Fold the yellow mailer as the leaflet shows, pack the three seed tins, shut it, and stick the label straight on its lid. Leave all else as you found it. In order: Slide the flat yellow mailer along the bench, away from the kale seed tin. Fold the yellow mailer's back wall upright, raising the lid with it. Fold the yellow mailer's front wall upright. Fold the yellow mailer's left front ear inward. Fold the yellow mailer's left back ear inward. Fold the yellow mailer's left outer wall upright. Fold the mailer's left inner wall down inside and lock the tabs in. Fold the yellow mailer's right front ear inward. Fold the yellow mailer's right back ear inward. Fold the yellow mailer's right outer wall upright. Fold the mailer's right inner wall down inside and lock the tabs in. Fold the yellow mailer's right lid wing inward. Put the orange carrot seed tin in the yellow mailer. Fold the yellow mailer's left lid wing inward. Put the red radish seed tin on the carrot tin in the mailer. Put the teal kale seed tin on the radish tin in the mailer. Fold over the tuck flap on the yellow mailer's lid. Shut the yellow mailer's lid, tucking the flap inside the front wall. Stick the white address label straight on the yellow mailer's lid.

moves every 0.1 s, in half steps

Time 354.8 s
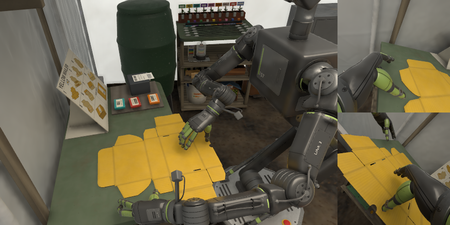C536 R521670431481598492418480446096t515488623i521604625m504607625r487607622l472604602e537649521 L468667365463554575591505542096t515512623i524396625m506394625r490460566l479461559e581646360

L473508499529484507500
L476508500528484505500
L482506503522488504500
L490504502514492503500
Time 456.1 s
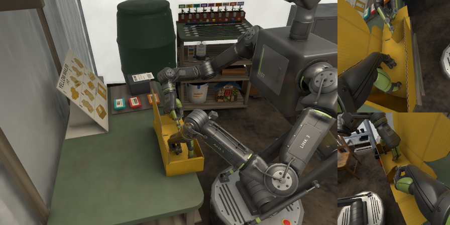C536 R512667467562576478458509410000t526583589i523616620m505537569r491535564l480535559e545647548 L508674418509598483563481424050t515485624i524420625m507421625r490460566l479461560e573644364

R516486474522474490500
R521490481519476492500
R523494487511484495500 Li500485500
R520498494
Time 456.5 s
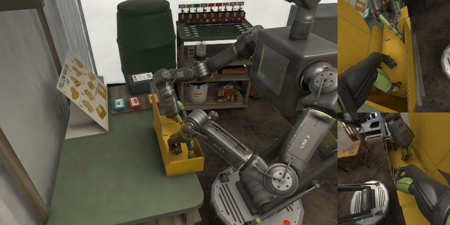C536 R516665463568573499474523406000t526583589i523614621m505537569r491535564l480535559e537644539 L508673418509598484563482424050t515485624i524421626m507421625r490460566l479461560e573644364

R512498499 Li500485499
hold
R504500499
R503500501
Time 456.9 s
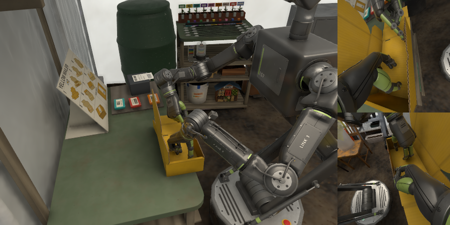C536 R517664463568573499474524406000t526583589i522614620m505537569r491535564l480535559e537644540 L508673419509598484562481424049t515485624i524421625m507421625r490460566l479461560e573644364

R496498505499500498500
R485496513496504501500
R468486532492514503500
R458476548491524504500i501499500
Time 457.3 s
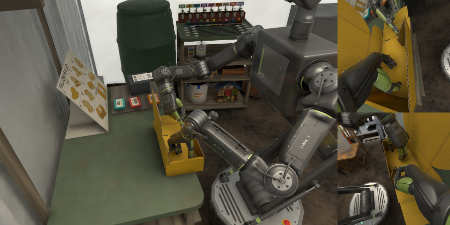C536 R512662467567574492467520408000t526583589i524614621m505537569r491535564l480535559e538644543 L508673418509598484563481424050t515485624i524420625m507421625r490460566l479461560e573644364

R470466555495532503500
R484462555501536502500
R474472557504536499500
R452486560506532498500
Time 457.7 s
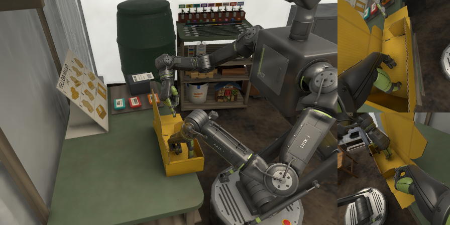C536 R506656479562575475444520420000t526582590i524612622m505537569r491535564l480535559e543641555 L508673419509598483563481424050t515485624i524420625m507421625r490460566l479461560e573644364

R433498558507528495500
R422506549507526495500
R414518523507518495500
R411530494507510495500
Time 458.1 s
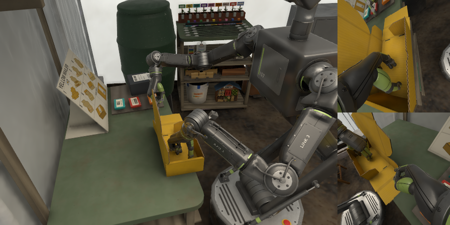C536 R488659487560574469432526431000t526582590i524612622m505537569r491535564l480535559e540637555 L508673419509598483563481424050t515485624i524421625m507421625r490460566l479461560e573644364

R427538461507504495500
R451540444505500497500
R476526458503498498500 Li500485500
hold
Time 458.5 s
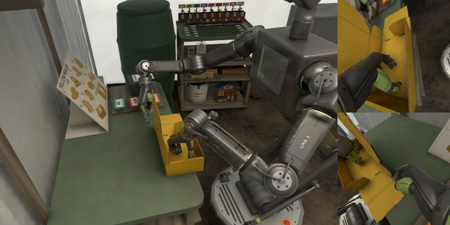C536 R479665478562573471433530432000t526582590i524612622m505537569r491535564l480535559e532636542 L508673419509598484562481424050t515485624i524421625m507421625r490460566l479461560e573644364

hold
hold
hold
hold
R528502495
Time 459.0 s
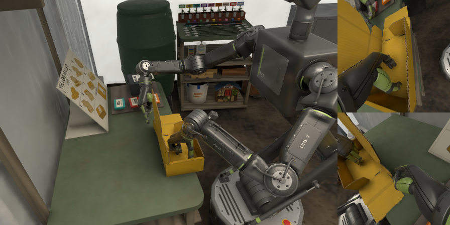C536 R479665479562573471433530432000t526582590i524612622m505537569r491535564l480535559e532636542 L508673419509598484562481424050t515485624i524421625m507421625r490460566l479461560e573644364

R555506491499500503500
R567506495499496513500
R568504499498492521500
R565504489496490522500
